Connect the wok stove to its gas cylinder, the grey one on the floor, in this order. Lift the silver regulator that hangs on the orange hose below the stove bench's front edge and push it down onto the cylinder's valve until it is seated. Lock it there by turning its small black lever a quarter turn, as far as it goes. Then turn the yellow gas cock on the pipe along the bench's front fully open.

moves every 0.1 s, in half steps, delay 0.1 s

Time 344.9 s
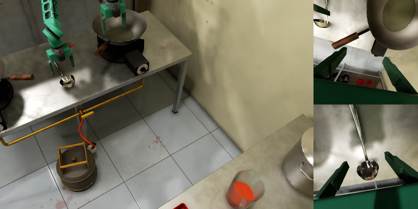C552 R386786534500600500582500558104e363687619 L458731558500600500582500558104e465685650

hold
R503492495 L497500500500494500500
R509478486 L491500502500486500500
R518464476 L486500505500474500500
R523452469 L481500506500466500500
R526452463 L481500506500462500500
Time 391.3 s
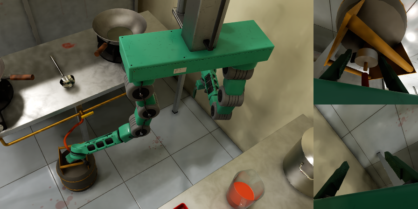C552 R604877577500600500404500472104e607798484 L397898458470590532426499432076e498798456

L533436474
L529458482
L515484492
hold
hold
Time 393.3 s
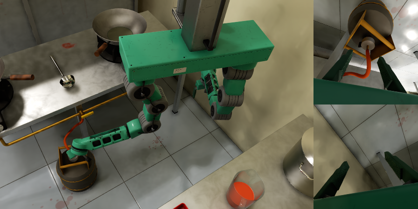C552 R604877577500600500404500472104e607798484 L407868454471589535423499436057e512794461

L552416537501508499460
L559422549501508499460
L563426556500506500460
L564428561503506500465
Re500498500 L564426561503506500500e578468495
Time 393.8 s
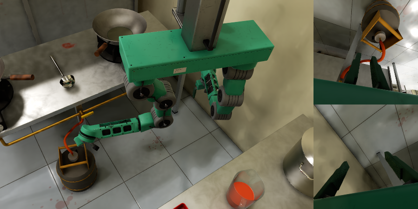C552 R604877577500600500404500472104e607798484 L420851464472589536420499440017e529786463

Re500496500 L563428559503506500500e576474486
Re500496500 L557428562503506500500e570478473
L549430564503506500500e556478458
Re500502500 L530436570e531486438
L508444573501504499500
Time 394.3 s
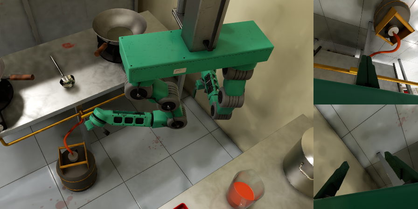C552 R604877577500600500404500472104e607798484 L433832481473589538417499444000e544780455

L487454570
L475466562
L473476551
L478484538
L487490522
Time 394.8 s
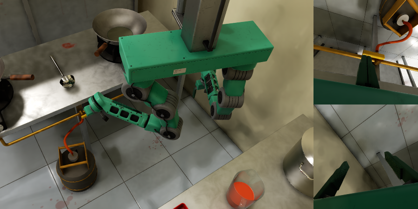C552 R604877577500600500404500472104e607798484 L428825494474589539417500444000e535784444

hold
hold
hold
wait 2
L497500500
hold
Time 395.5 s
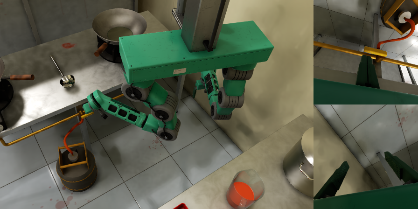C552 R604877577500600500404500472104e607798484 L428825494474588539417500444000e533785443

hold
hold
L486514505
L475526511
L482532513
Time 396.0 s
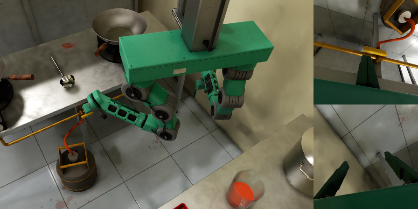C552 R604877577500600500404500472104e607798484 L425827495474588539417500445000e531787444

L498530510
L510532505
L511534504
L504536502
L497540497
